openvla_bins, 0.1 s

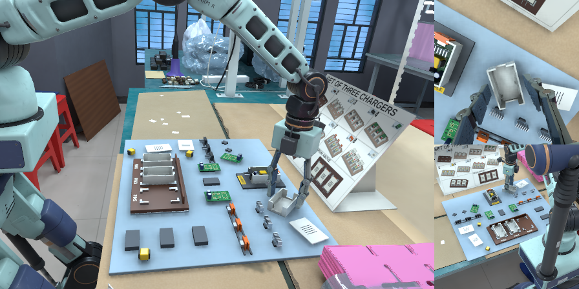R 171 123 833, -8 91 42, 81 30 -50, 64. Base. Camera 489, 8 -91 -41

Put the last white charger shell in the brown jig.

128 128 128 128 128 128 86 128 128 128
